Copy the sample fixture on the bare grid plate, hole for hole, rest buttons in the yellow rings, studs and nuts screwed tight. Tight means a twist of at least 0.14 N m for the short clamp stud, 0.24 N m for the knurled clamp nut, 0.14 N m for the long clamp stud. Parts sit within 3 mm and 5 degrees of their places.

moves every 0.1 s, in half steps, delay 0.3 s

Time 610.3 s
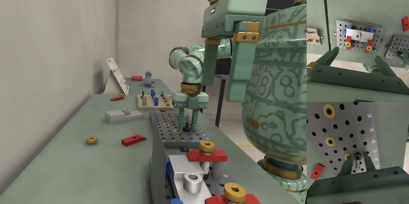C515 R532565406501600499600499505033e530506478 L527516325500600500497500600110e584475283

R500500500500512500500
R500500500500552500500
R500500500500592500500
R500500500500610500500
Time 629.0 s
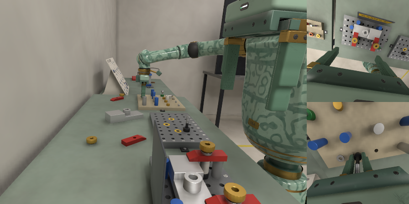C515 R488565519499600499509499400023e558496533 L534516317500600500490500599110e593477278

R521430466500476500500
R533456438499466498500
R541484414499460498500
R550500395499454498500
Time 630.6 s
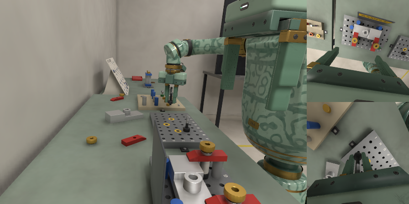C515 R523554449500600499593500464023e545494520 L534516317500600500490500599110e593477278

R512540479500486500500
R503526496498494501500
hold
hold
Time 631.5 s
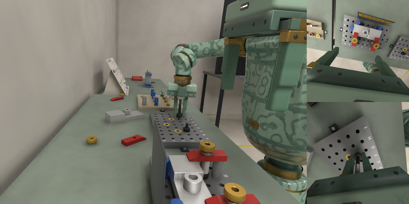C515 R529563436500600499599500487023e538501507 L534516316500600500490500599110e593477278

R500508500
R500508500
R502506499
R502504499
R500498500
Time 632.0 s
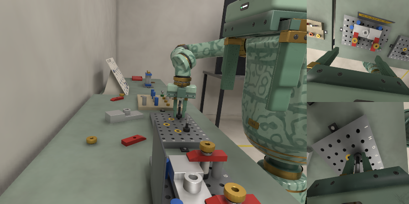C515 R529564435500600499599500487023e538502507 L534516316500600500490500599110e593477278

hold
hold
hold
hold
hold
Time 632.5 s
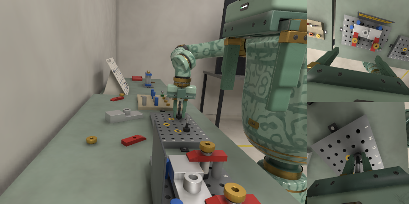C515 R529564435500600499599500487023e538503507 L534516317500600500490500599110e593477278

R502500499500544500500
R502500499500588500500
R502500499500610500500
R502500499500610500500
R502500499500610500500
R502500499500608500500
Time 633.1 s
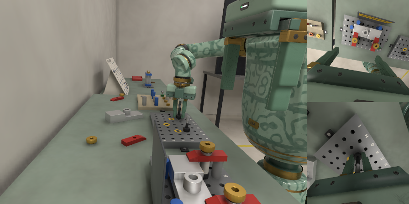C515 R529564435500600499591499458023e537501507 L534516317500600500490500599110e593477278

R502500499500612500500
R502500499500610500500
R502500499499610498500
R502500499499610498500
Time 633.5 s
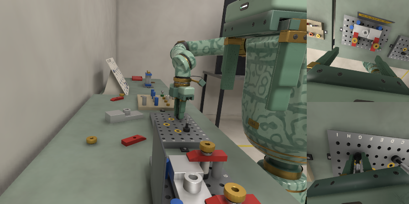C515 R529564435500600499533499406023e537497507 L534516317500600500490500599110e593477278

R502500499500612500500
R502500499500610500500
R502500499500608500500
R502500499500610500500
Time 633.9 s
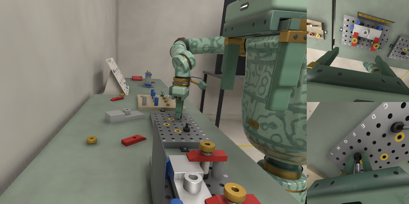C515 R529564436500600499455499411023e536494506 L534516317500600500490500599110e593477278

R502500499500610500500
R501500497500612500500
R501500497500612500500
R499500498500610500500
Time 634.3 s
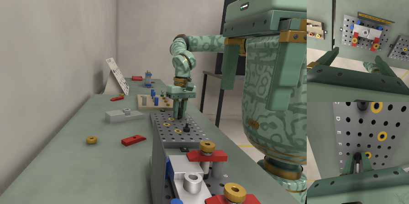C515 R529565436500600499405499470023e535490505 L534516317500600500490500599110e593477278

R499500498498610501500
R499500498498610501500
R500500500500610500500
R498500501500610500500
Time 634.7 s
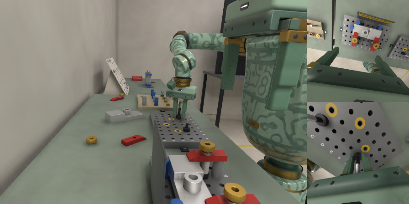C515 R529565436500600499412500548023e535486503 L534516317500600500490500599110e593477278

R498500501500612500500
R498500501500610500500
R498500501500608500500
R498500501500610500500
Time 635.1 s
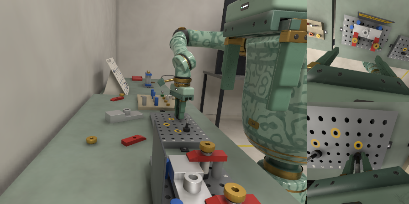C515 R530565435500600499473501596023e534482502 L534516316500600500490500599110e593477278

R498500501500610500500
R499500503501602502510
R499500503501566502509
hold
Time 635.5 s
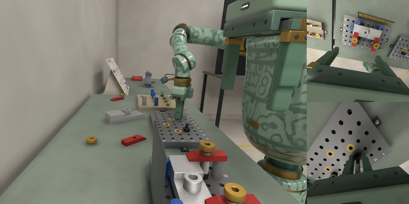C515 R530565435501600499551501586023e534478500 L534516316500600500490500599110e593477278

R500498500
R500498500500492500500
R500500500500454500500
R502500499500412500500
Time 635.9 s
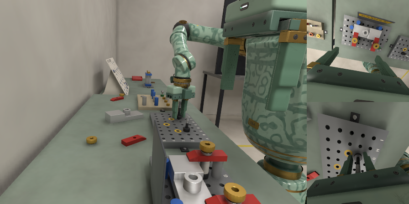C515 R529565435500600499586501552032e534475499 L534516317500600500490500599110e593477278

R502500499500388500500
R501498502500386500500
R501500502500384500500
R502500499500386500500
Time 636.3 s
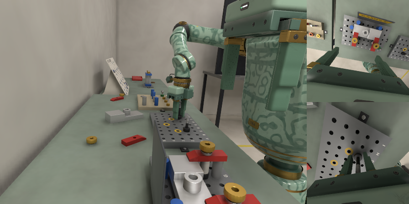C515 R529565435500600499565501576032e534477500 L534516317500600500490500599110e593477278

R502500499500386500500
R500498500500386500500
R500500500500386500500
R502500499500384500500
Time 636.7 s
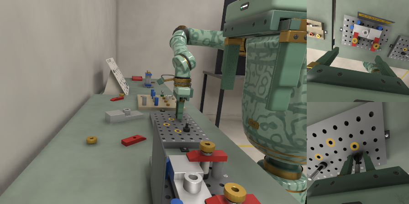C515 R529565435500600499487501599032e534481502 L534516317500600500490500599110e593477278

R502500499500386500500
R501500502500386500500
R500498500501386502500
R500500500501386502500
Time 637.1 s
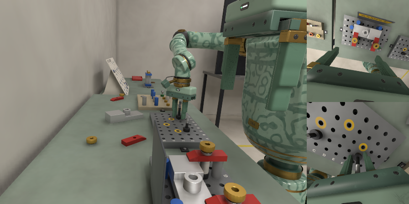C515 R529565435500600498418501557032e535485504 L534516317500600500490500599110e593477278

R502500499500384500500
R500500500500386500500
R500498500500386500500
R500500500500386500500
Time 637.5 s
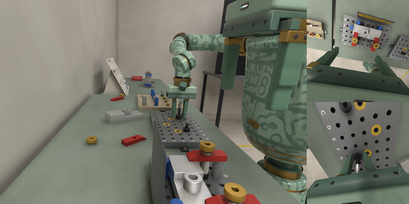C515 R529565435500600499402500478032e535489505 L534516317500600500490500599110e593477278

R502500499498386501500
R503500501498386501500
R501498502501384502500
R500498500501386502500
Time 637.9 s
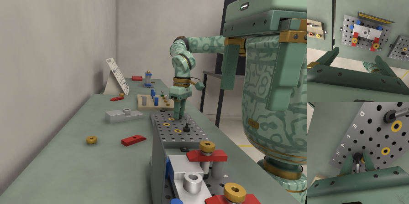C515 R529565435500600499451499413032e536493505 L534516317500600500490500599110e593477278

R501500497500386500500
R502500499500386500500
R502500499500386500500
R500498500498384501500
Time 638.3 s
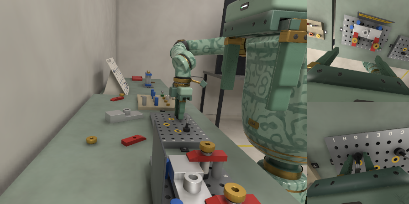C515 R529565435500600499531499405032e536497506 L534516317500600500490500599110e593477278

R500500500500386500500
R501500502500392500500
R502500499500432500500
R502498499500474500500
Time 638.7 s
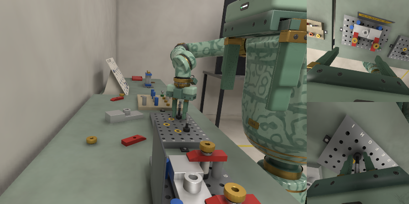C515 R529565435500600499591500459032e537501507 L534516317500600500490500599110e593477278

hold
hold
R501500502500502500468
hold
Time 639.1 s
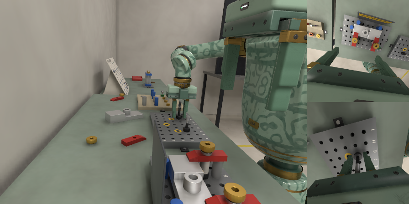C515 R529565435500600499600500510032e538503507 L534516317500600500490500599110e593477278

hold
hold
R500500500500508500500
R500500500500546500500
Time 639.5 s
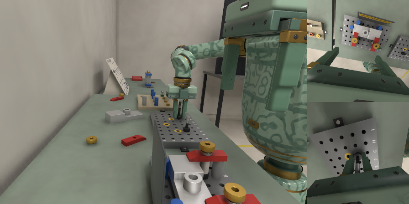C515 R529565435500600499600500509023e538503507 L534516316500600500490500599110e593477278

R500500500500588500500
R501500502500610500500
R501500502500614500500
R503500501500614500500
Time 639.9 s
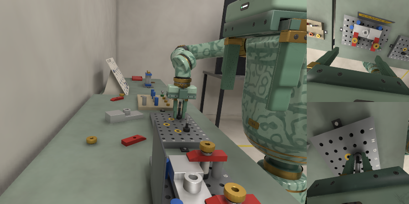C515 R529565435500600499600500496023e538503507 L534516317500600500490500599110e593477278

R503500501500614500500
R503500501500614500500
R503500501500614500500
R503500501500614500500
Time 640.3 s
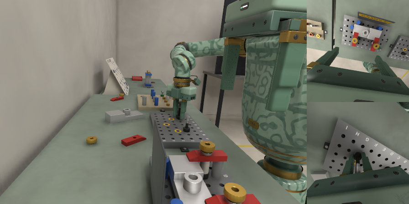C515 R529565435500600499566499425023e537499507 L534516316500600500490500599110e593477278

R504500500500616500500
R504500498500616500500
R504500498500614500500
R504500498500614500500
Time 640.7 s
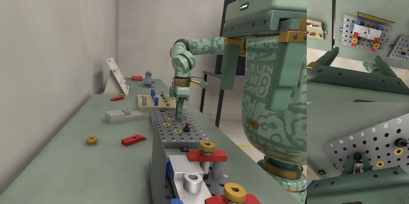C515 R529565436500600499489499401023e536495506 L534516317500600500490500599110e593477278

R502500499500614500500
R502500499500616500500
R501500497500616500500
R501500497500614500500
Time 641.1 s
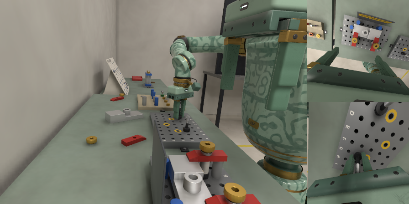C515 R529565436500600499419499441023e535491505 L534516317500600500490500599110e593477278

R501500497498616501500
R499500498498614501500
R499500498500616500500
R499500498500616500500
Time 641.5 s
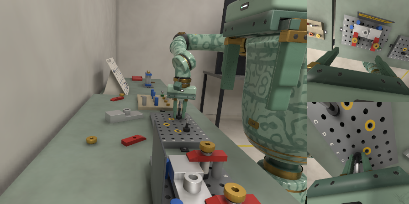C515 R529565436500600499402500520023e535488504 L534516317500600500490500599110e593477278

R497500499500616500500
R497500499500614500500
R498500501500614500500
R496500502501616502500
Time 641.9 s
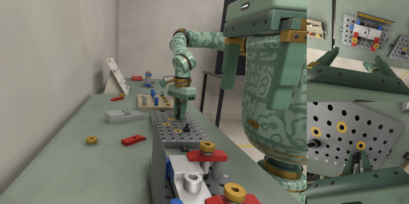C515 R530565435500600499449501586023e534484503 L534516317500600500490500599110e593477278

R496500502501614502500
R496500502501614502500
R497500504501606502510
R497500504501568502509
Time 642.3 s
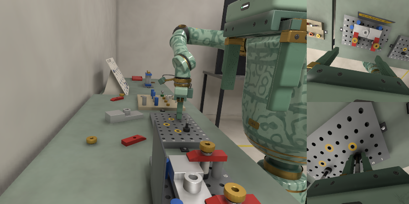C515 R530565435501600499530501595023e534479501 L534516316500600500490500599110e593477278

R498500501500526500500
R500498500500504500500
R502498499500492500500
R502498499500454500500
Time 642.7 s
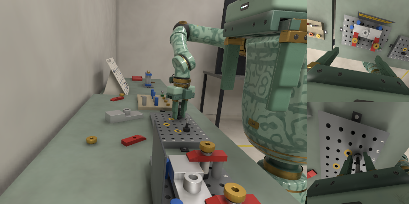C515 R529565435500600499584501554031e534476499 L534516317500600500490500599110e593477278

R502500499500412500500
R500500500500390500500
R501500502500386500500
R501500502500384500500
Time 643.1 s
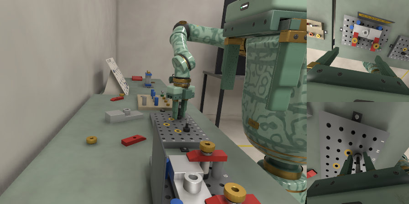C515 R529565435500600499578501562032e534476499 L534516317500600500490500599110e593477278

R502500499500386500500
R500500500500386500500
R500498500500386500500
R500498500498384501500
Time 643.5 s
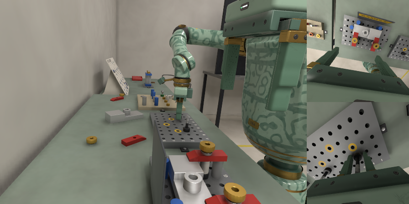C515 R529565435500600499508501600032e534481501 L534516317500600500490500599110e593477278

R502500499500386500500
R502500499500386500500
R502500499500386500500
R501500502498386501500
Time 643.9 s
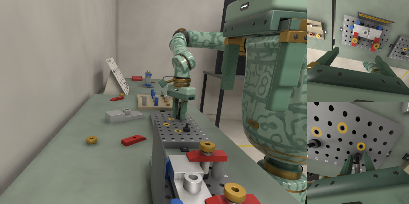C515 R529565435500600499431501573032e534485503 L534516316500600500490500599110e593477278

R501500502500384500500
R500500500501386502500
R501498497501386502500
R502498499500386500500
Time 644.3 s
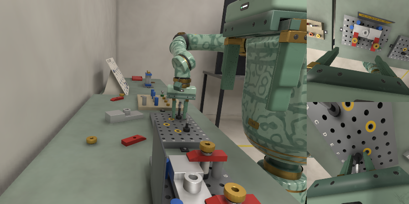C515 R529565435501600499400500498032e535489505 L534516316500600500490500599110e593477278

R503500501500386500500
R500500500498386501500
R500500500498384501500
R500500500500386500500
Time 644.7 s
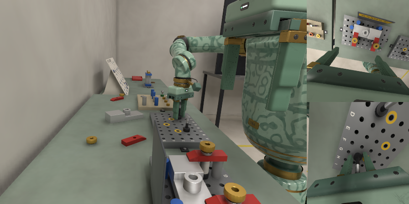C515 R529565435500600499434500425032e535492505 L534516316500600500490500599110e593477278

R502500499500386500500
R502500499500386500500
R500498500498386501500
R501500502498386501500
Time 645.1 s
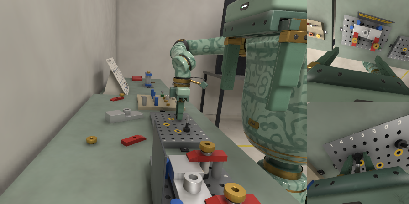C515 R529565435500600499511499401032e536497506 L534516317500600500490500599110e593477278

R500498500501384502500
R502500499501386502500
R502500499500394500500
R501500502500432500500
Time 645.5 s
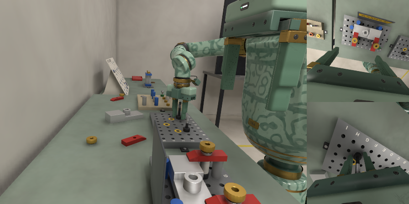C515 R529565435500600499581499441032e537500507 L534516317500600500490500599110e593477278

hold
hold
hold
R502498499500500500468
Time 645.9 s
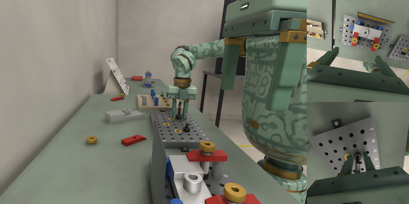C515 R529565435500600499600500508032e538504507 L534516317500600500490500599110e593477278

hold
hold
hold
R502500499500526500500
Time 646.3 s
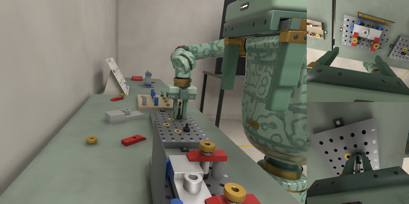C515 R529565436500600499600500509023e538504507 L534516317500600500490500599110e593477278

R502500499499570498500
R502500499499602498500
R502500499500614500500
R502500499500616500500
R502500499500614500500
